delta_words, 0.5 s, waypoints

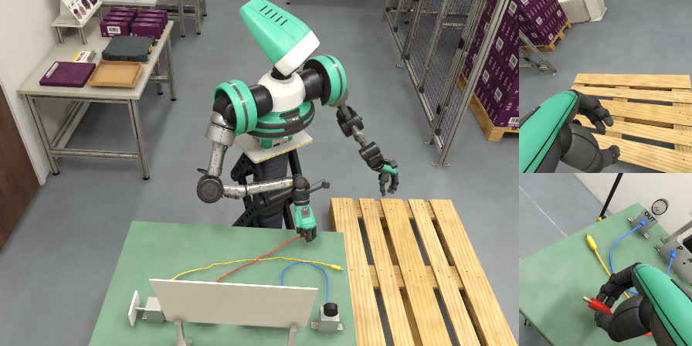R 225 1329 1160, 4 100 7, 23 5 -97, 9, tips 15 37 123, 24 61 125, 7 61 124, -10 42 56, -22 41 51. L 549 1246 1321, 6 95 -30, -82 -12 -56, 27, tips 15 -26 124, 23 -68 125, 6 -68 125, -10 -40 66, -22 -39 59. Base. Camera 1380, 2 66 75, 100 -3 0

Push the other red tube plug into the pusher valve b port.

R left 39 up 20 near 38 tipaway 4 cw 20 tipright 3 close 9t503523490i498487495m499488495r499501499l501499500 L right 0 close 1t500500500i500500500m500501500r500500500l501500500
